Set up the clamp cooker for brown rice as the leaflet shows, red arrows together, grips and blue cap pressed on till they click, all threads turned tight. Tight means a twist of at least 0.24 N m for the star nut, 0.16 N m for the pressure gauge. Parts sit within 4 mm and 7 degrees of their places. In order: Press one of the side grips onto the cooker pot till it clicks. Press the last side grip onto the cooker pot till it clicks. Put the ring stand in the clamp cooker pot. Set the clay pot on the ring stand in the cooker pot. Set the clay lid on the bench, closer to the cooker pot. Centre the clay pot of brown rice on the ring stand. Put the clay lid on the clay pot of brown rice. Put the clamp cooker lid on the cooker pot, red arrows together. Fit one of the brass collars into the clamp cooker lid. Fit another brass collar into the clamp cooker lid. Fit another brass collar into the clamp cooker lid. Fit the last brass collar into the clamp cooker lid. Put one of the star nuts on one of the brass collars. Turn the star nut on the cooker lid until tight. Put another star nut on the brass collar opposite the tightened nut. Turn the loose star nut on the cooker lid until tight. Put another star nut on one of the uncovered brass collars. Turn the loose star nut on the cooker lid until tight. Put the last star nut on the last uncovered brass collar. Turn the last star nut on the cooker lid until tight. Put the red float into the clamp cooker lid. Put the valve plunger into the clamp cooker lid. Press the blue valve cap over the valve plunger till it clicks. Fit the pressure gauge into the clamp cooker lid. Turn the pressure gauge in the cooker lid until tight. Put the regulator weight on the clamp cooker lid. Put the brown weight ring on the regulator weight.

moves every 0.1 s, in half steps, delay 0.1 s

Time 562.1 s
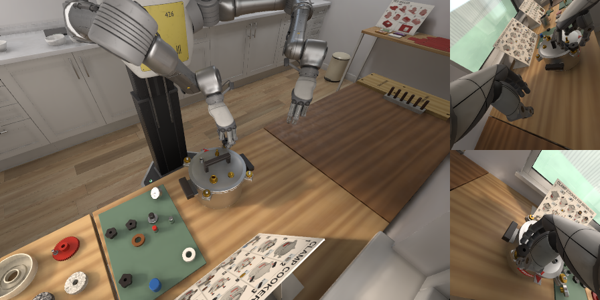C545 R501631397500600500546500411038t514523634i525577635m506577635r489545562e447528363 L564613411500600500530500595032t515473635i526426636m507425636r489457571e573536519

R498500499500496500500m501503500r500499506
R498500499500464500500m501500500r500499505
R498498499500422500500m500498500r500499504e449490464
R496498500501396498500e428484453
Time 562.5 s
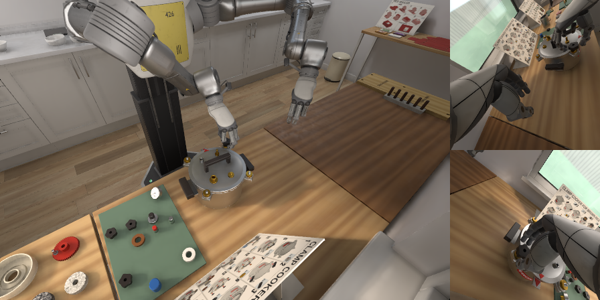C545 R501632397499600500567500426041t514522634i525579635m507580635r489544570e442527359 L564614411500600500530500595032t515473635i526426636m507425636r489457571e573536519

R494498499501388498500
R494498499501386498500t500501500e420488455
R496496500503388499500
R496498500503388499500
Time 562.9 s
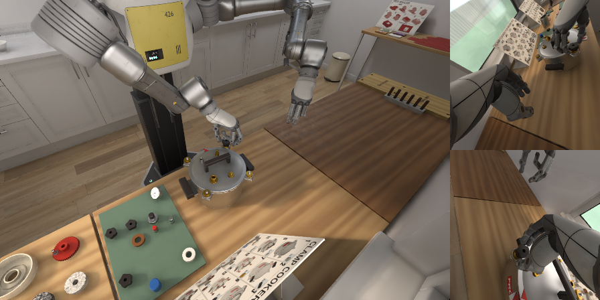C545 R501631397499600499600501496040t514522634i525579635m506579635r489544571e428523351 L564613411500600500530500595032t515473635i526426636m507425636r489457571e573536519

R496498500503388499500
R496498500503386499500
R496498498503388499500
R496498498502388501500e536526513
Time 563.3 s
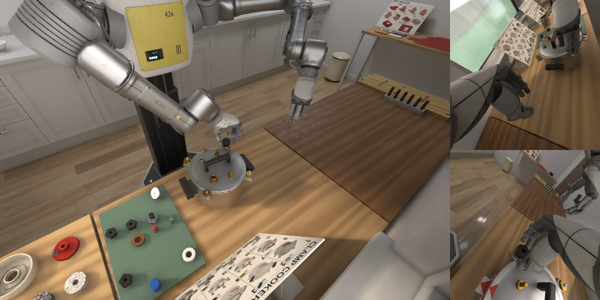C545 R501632397500600499572500569040t514523634i525579635m506579635r489544571e425524350 L564614411500600500530500595032t515473635i526426636m507425636r489457571e573536519

R498498499502388501500
R497498501501388503500t501504500i501496500m500496500
R497498501501390503500t501507500i501493500m500492500
R497498501501424503500t502510500i500490500m500490500
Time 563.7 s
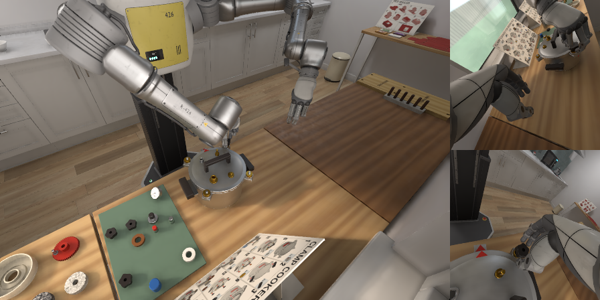C545 R501632396501600500501500600033t515526634i526576635m506575635r489544571e437529356 L564614411500600500530500595032t515473635i526426636m507425636r489457571e573536519

Rt500504500i499498500m500499500
R496500500500530500500t501512497i499496499m500497498r500500498
R496500500500582500500t502523493i499492497m500492496r500500497
R495498502500610500500t502527491i499489497m500490496r500500497
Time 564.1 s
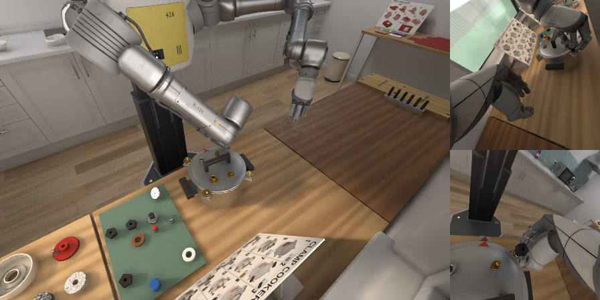C545 R501632396500600500513500599026t515529634i526573635m506571634r489544569e435529354 L564614411500600500530500595032t515473635i526426636m507425636r489457571e573536519

R496498503500616500500t502527491i498486496m500488496r500500497
R495496504501618498500t502527491r500500497
R497496505501618498500t502527491r500500497
R498496504501618498500t502528490r500501497
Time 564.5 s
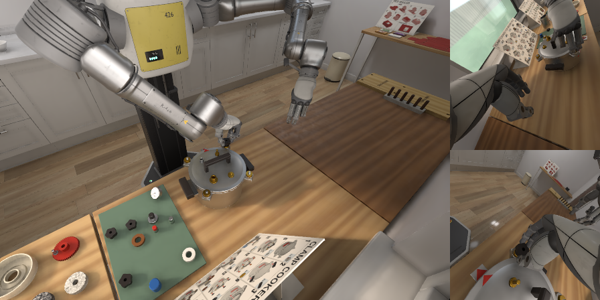C545 R501632396499600500583501556025t515529634i526571635m507569634r489544565e424524350 L564613411500600500530500595032t515473635i526426636m507425636r489457571e573536519

R498496504501616498500t503529490i498488497r500501497
R498496504499616497500t503529490r500501497
R498496504498616499500t502529490r500501497e555514525
R500498504498618499500t502529490e577516539
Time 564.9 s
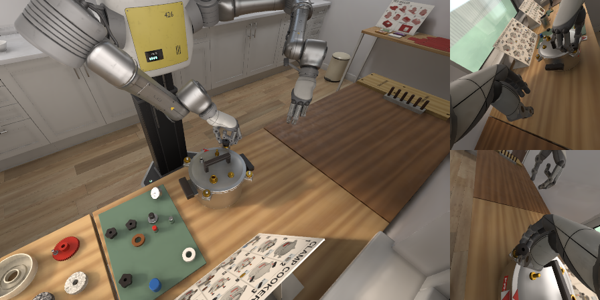C545 R500632396500600501597500477025t515529634i526571635m507570634r489545562e429524352 L564613411500600500530500595032t515473635i526426636m507425636r489457571e573536519

R500498504497618501500t502528490r500501498
R500498504497618501500t502529490r500501499e585520552
R501498503497614501500t502525492i499490497m499491497e583520558
R501496503497584501500t501510498i499496499m500496499
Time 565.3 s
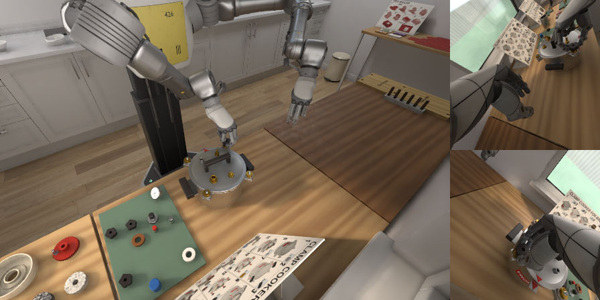C545 R500632396500600501548501412025t515529634i526571635m507570634r489547560e445528361 L564613411500600500530500595032t515473635i526426636m507425636r489457571e573536519

R501496503497546501500t500499500i500501500m501500500r500499501
Rm501500500
R499498502498504499500i500501500m500501500
Rt500500499i500501500
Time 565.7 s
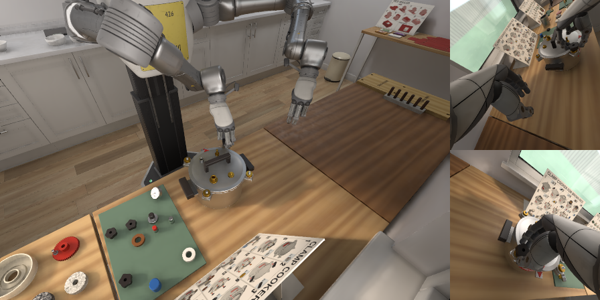C545 R500632396500600500529500404029t515526634i526572635m507571635r489546561e449529364 L564614411500600500530500595032t515473635i526426636m507425636r489457571e573536519

Rt500499500i500502500m500502500
Rt499495500i500506500m500506500r500499502
Rm500508499r500499506
Rm500507500r500498507
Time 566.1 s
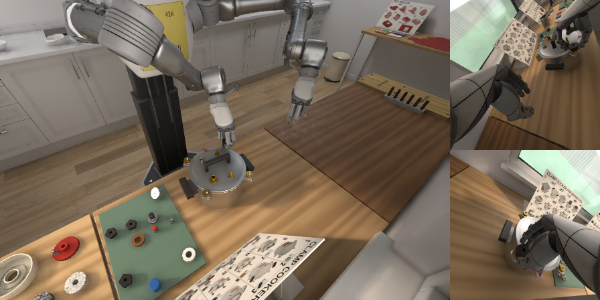C545 R501632397500600500529500404038t514523634i526578635m507577635r489545563e449530364 L564614411500600500530500595032t515473635i526426636m507425636r489457571e573536519

R497498501500498500500t500499500m500502500r500499506
R497498501500466500500r500499505
R498498499500424500500e456484468
R495498497500396500500t500501500e434476454
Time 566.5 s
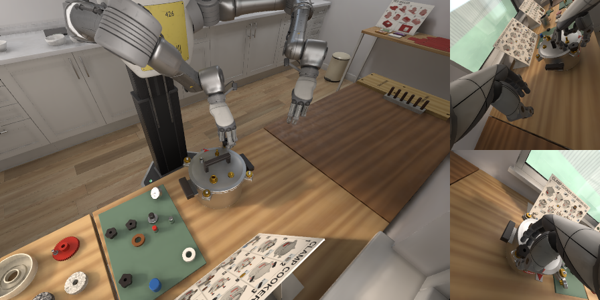C545 R501632397500600500552500415041t514522634i526579635m507579635r489543570e445528362 L564614411500600500530500595032t515473635i526426636m507425636r489457571e573536519

R494498499501390498500
R496498500501390498500e420484451
R496498500503390499500
R496498500503388499500e434490467
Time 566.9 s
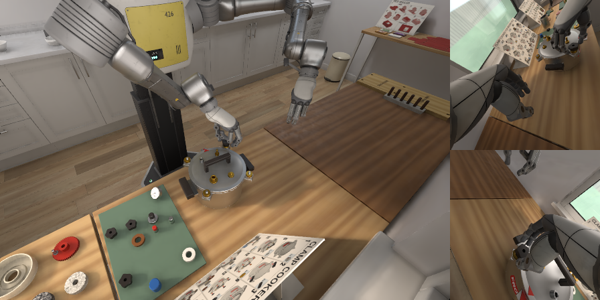C545 R501632397499600499597500476040t514523634i526579635m507579635r489543571e431524353 L564613411500600500530500595032t515473635i526426636m507425636r489457571e573536519

R496498500503388499500
R494498499503390499500
R496498498503390499500
R496498498502390501500
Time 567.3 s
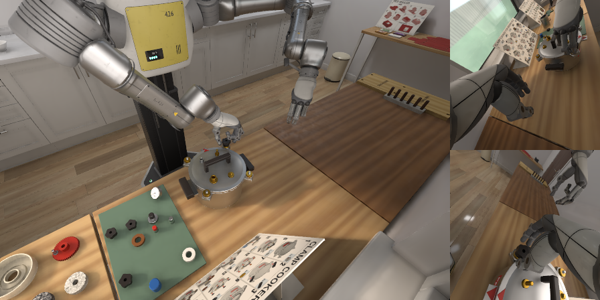C545 R501632397500600499585500553040t514523634i526579635m507579635r489543571e424523350 L564614411500600500530500595032t515473635i526426636m507425636r489457571e573536519

R496498498502390501500
R496498498502392501500
R497500501502392501500
R497498501501390503500
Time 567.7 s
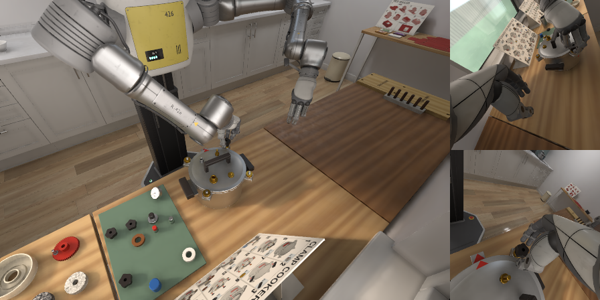C545 R501632396501600500523500597040t514523634i526579635m507579635r489543571e433528353 L564614411500600500530500595032t515473635i526426636m507425636r489457571e573536519

R497498501499390502500
R497498501499390502500
R496500503499390502500t500501500i500499500
R496498503499390502500t501505500i500495500m500496500
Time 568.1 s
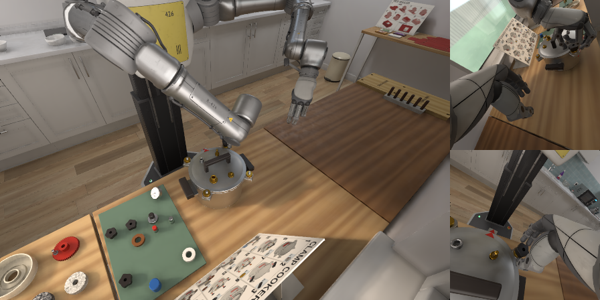C545 R501632396501600501448500585040t514523634i526579635m507579635r489543571e449532364 L564614411500600500530500595032t515473635i526426636m507425636r489457571e573536519

R497498501499392502500t501508500i500492500m500493500e567516565
R497498501497424501500t501505500i500495500m500490500e545516544
R497500501496470503500t500501500i500495500m500496500
R496500500497530501500t500502499i500498499m500500499
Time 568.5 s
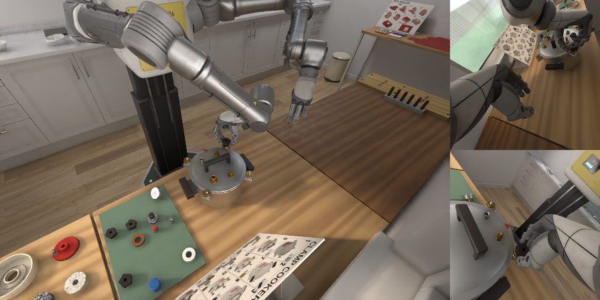C545 R501632397500600500412500547029t515527634i526573636m507572635r489543571e457533372 L564614412500600500530500595032t515473635i526426636m507425636r489457571e573536519

R496500498499582502500t501514497i499493498m500496498r500501499
R496500498500610500500t502525493i498489497m500491497r500500497
R496498498501618498500t503529490i498486496m499488496
R496498500501618498500t503527491r500500497
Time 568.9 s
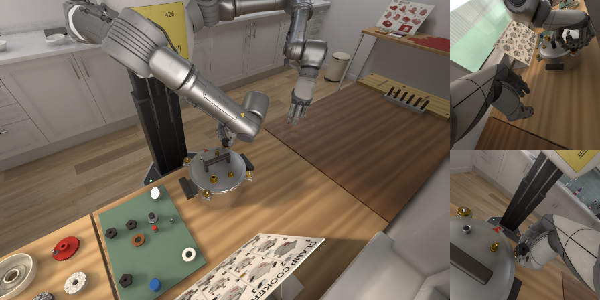C545 R501632396500600499461501592025t515530634i526572635m507571634r489543569e445534360 L564614411500600500530500595032t515473635i526426636m507425636r489457571e573536519

R495498502503618499500t503527491i498485496m499488496r500500497
R496498503503618499500t502527491r500500497e417482451
R497496501501618498500t503528490r500501497
R497496501501618498500t503528490r500501497
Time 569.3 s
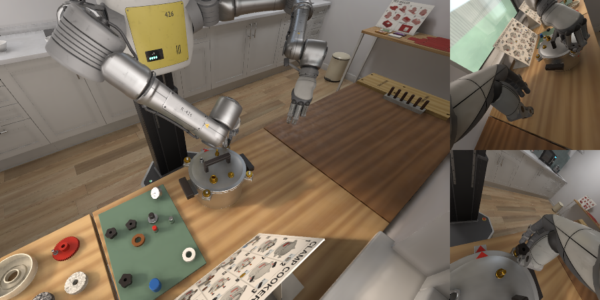C545 R501632396499600499542501591024t515530634i526571635m506570634r489544565e429529351 L564613411500600500530500595032t515473635i526426636m507425636r489457571e573536519

R498496504502618496500t502528490r500501497
R498496504502618496500t502528490r500501497
R498496504501618498500t502528491i497487496e511472513
R500496504498618499500t502527491m501491496r500501498
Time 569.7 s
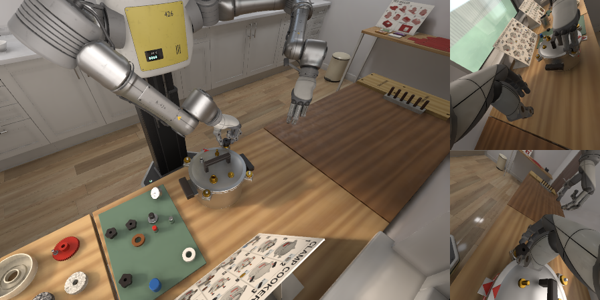C545 R501632396499600501596500529024t515529634i526570635m506569634r489545561e425522351 L564613411500600500530500595032t515473635i526426636m507425636r489457571e573536519

R499496502498618499500t502527491i498489496r500502499
R499498502498616499500t502526492m500492497e571502540
R499498502498616499500t502526492i498489497
R499496502497618501500t502526492
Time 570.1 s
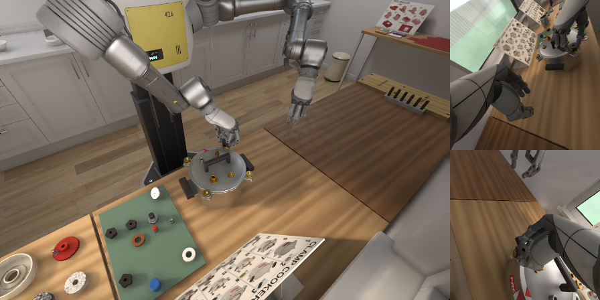C545 R501632396500600502591501458025t515529634i526570635m506569634r489547560e433521355 L564613411500600500530500595032t515473635i526426636m507425636r489457571e573536519

R499496502497616501500t502523493i498491497m500493497
R498498504496584503500t501510498i500496499m500497499
R498496504496544503500t500499500i501500500m501500500
R499496502497516501500
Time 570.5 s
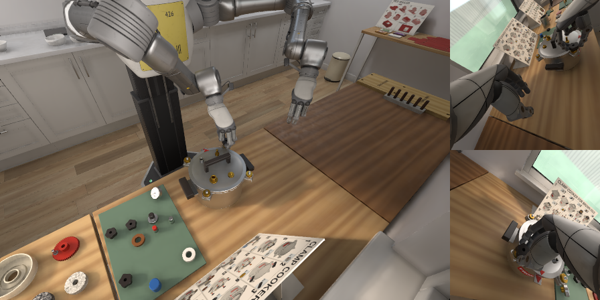C545 R500632396499600501541501409027t515528634i526571635m506571635r489547560e448526364 L564614411500600500530500595032t515473635i526426636m507425636r489457571e573536519

Rt500499500i500500499m500501500
Ri499501500
Rt500498500i499503500m500502500
Rt499494499i500507500m500506499r500499502
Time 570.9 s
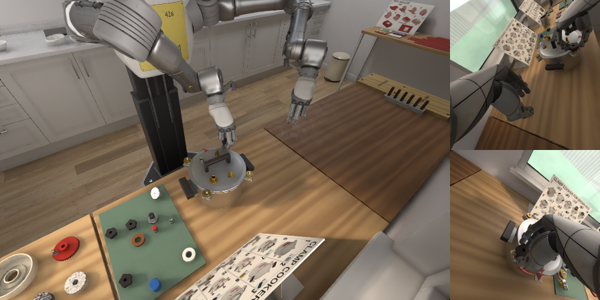C545 R501632396500600500540500408030t515526635i526573635m506572635r489547560e449526365 L564613411500600500530500595032t515473635i526426636m507425636r489457571e573536519

Rt499495500i500507500m500508500r500497506
Rt500497500i500504500m500507500r500497507
R496500500500498500500m501502501r500498507
R496500498500464500500t500501500r500499505e481492485
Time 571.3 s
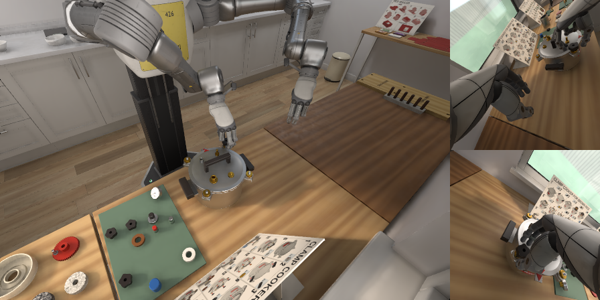C545 R501632396500600500540500408042t514521634i526579635m506580635r489544567e449526365 L564614411500600500530500595032t515473635i526426636m507425636r489457571e573536519

R498498499501422498500
R497496501501396498500r500500502e432482453
R493498501501388498500
R496498500501386498500e421490453
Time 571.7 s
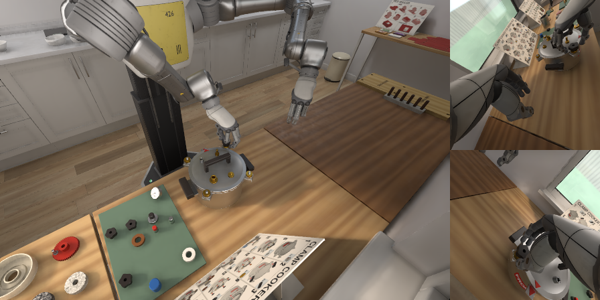C545 R501632397499600500582500443040t514522634i526579635m507579635r489543571e441524359 L564613411500600500530500595032t515473635i526426636m507425636r489457571e573536519

R496498500501386498500
R496498500503386499500
R496498500503386499500
R495498497503386499500
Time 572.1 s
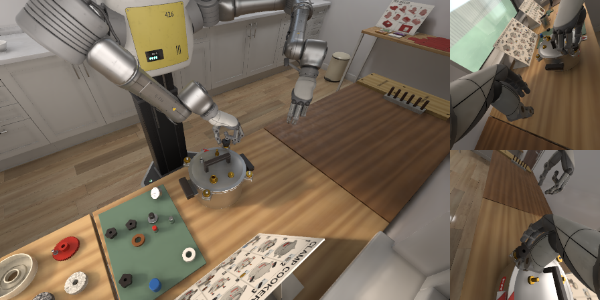C545 R501632397500600499595500530040t514522634i526579635m507579635r489544571e425523350 L564613411500600500530500595032t515473635i526426636m507425636r489457571e573536519

R495498497502388501500
R496498498502388501500e523534503
R498498499502386501500t500502500i500499500m500498500
R498498499502386501500t501505500i500496500m500495500
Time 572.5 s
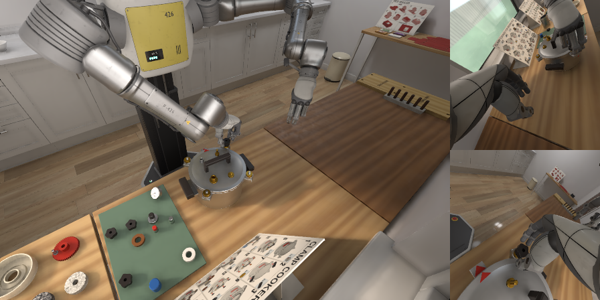C545 R501632396501600499553501585040t514522634i526579635m507579635r489544571e426526350 L564613411500600500530500595032t515473635i526426636m507425636r489457571e573536519

R497498501501390503500t501508500i500492500m500492500
R497498501501424503500t501505500i500495500m500494500
R497498501501470503500t501504500i500495500m500494500
R496498500499530502500t500504499i499498500m500498499
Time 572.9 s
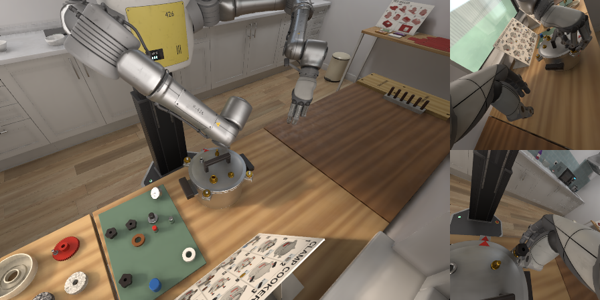C545 R501632396500600500492500600029t515527635i526573636m507572636r489544571e438532356 L564614411500600500530500595032t515473635i526426636m507425636r489457571e573536519

R496498500500582500500t501515496i499493498m499494497r500500498
R496498500500610500500t503526492i498489496m499490495r500500497
R496498500501616498500t503529490i498487496m499488495r500500497
R496496503501618498500t503529490i498486496m500488495r500500497
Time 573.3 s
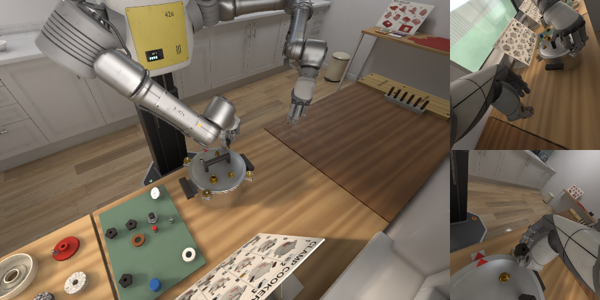C545 R501632396499600500557501582025t515530634i526572635m506570635r489544568e427527350 L563613411500600500530500595032t515473635i526426636m507425636r489457571e573536519

R498496504501618498500t503528491r500500497
R498496504501618498500t502528490m500488496r500500497
R498496504499616497500t503529490r500501497
R498496504498616499500t503529490m499489496r500501497
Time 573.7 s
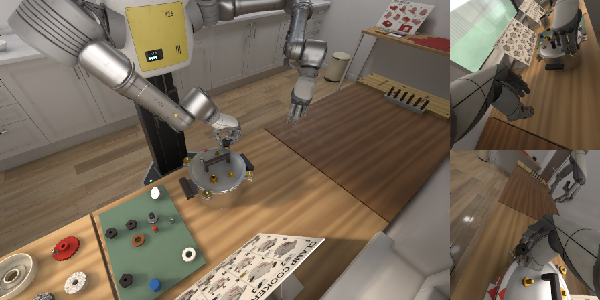C545 R501632396500600501599500513025t515529634i526570635m507569635r489544565e426522351 L564613411500600500530500595032t515473635i526426636m507425636r489457571e573536519

R498496504498618499500t502529490i498488496r500501497e565504535
R498496504498618499500t502528491m499490496r500501497e579508544
R501496503497616501500t502527491m500490496e584512551
R501496503497616501500t502528491r500501498e586516559
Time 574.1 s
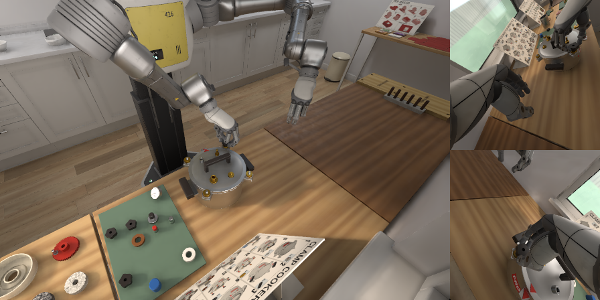C545 R500632396500600501582501443025t515529634i526571635m506569635r489545561e436523356 L564613411500600500530500595032t515473635i526426636m507425636r489457571e573536519

R501496503497614501500t502523493i498490497m500492497r500501499
R498496504497584501500t501510498i499496499m500496499e554516543
R499496502497546501500t500499500i500501500m499500500r500499501
R499496502497518501500r500499501
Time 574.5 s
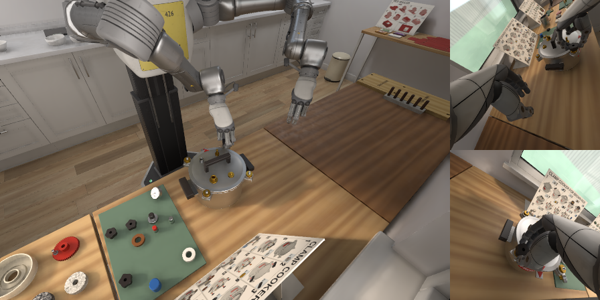C545 R500632396500600501526501403027t515527635i526571635m506570635r489546560e451527366 L564614411500600500530500595032t515473635i526426636m507425636r489457571e573536519

Ri500501500m500501500
Rt500500499
Rt500498500i500502500m500502500
Rt499494500i500506500m500506499r500499502
Rt499495500i500507500m501508499r500499506
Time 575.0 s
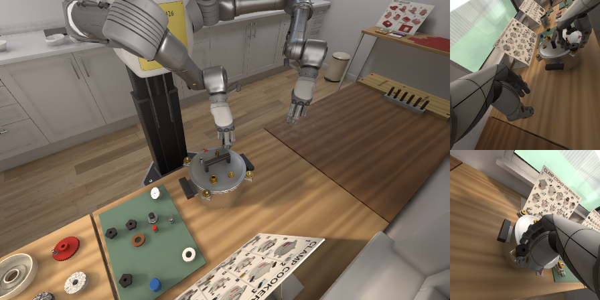C545 R501632396500600500524500403030t515526634i526573635m506572636r489545561e451527367 L564613411500600500530500595032t515473635i526426636m507425636r489457571e573536519

Rt500497500i500504500m501506500r500499506
R497500501500496500500r500499506
R498500499501462498500t500501500r500499505
R498498499501418498500m500499500e453484464
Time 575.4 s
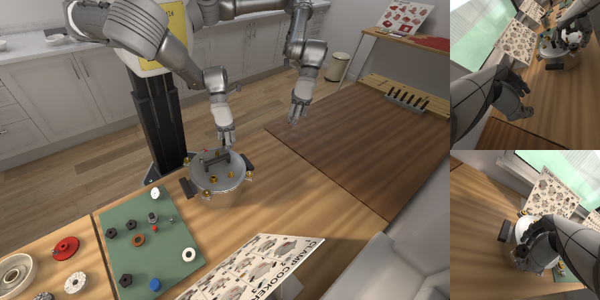C545 R501632397500600500527500404041t514522634i526579635m507580635r489543568e450526366 L564614411500600500530500595032t515473635i526426636m507425636r489457571e573536519

R496496498501392498500r500500502
R496498500501384498500e421482444
R495498502501382498500
R495498502501382498500e421492453
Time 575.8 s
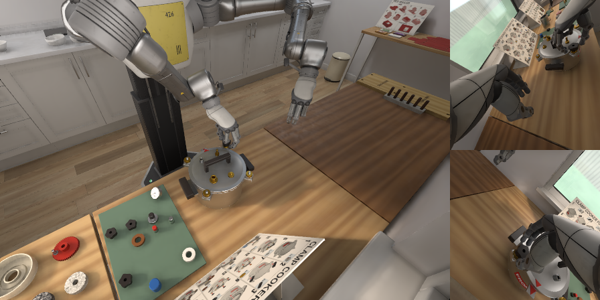C545 R501632396499600500586500449040t514522634i526579635m507579635r489543571e436522356 L564613411500600500530500595032t515473635i526426636m507425636r489457571e573536519

R496498500501382498500
R496498498503382499500
R495498497503382499500
R495498497503382499500
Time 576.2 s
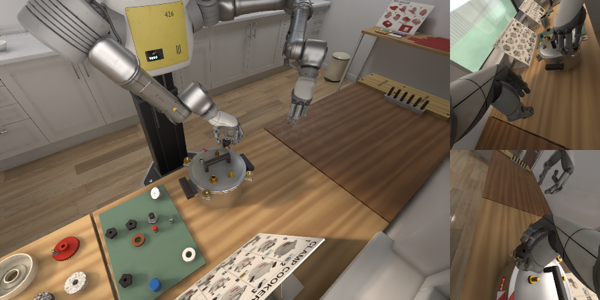C545 R501632397500600499595501530040t514522634i526579635m507579635r489543571e425523350 L564614411500600500530500595032t515473635i526426636m507425636r489457571e573536519

R495498497502382501500
R498498499502382501500
R498498499502384501500
R497498501501384503500
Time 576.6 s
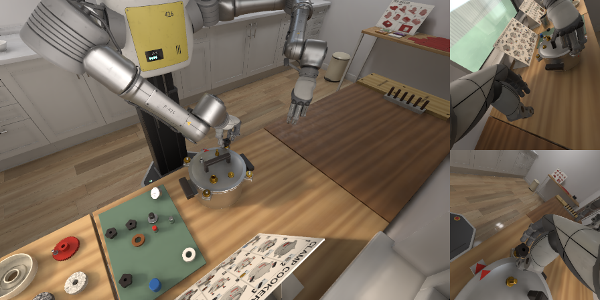C545 R501632396501600499551501586040t514522634i526579635m507579635r489543571e428527351 L564614411500600500530500595032t515473635i526426636m507425636r489457571e573536519

R497496501501384503500
R497498501499382502500t500501500m500499500
R499498502499382502500t501505500i500496500m500496500
R499498502499386502500t501508500i500492500m500492500
